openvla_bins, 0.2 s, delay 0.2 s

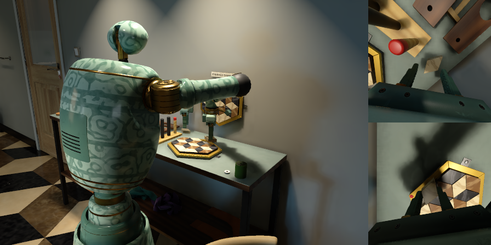R 138 69 1428, 0 96 29, -16 29 -94, 37. L 9 11 1655, 0 96 29, 18 -28 94, 56. Base. Camera 1305, 0 -96 -29

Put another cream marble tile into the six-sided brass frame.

127 128 128 128 128 128 68 128 128 128 128 128 128 131 128 128 128
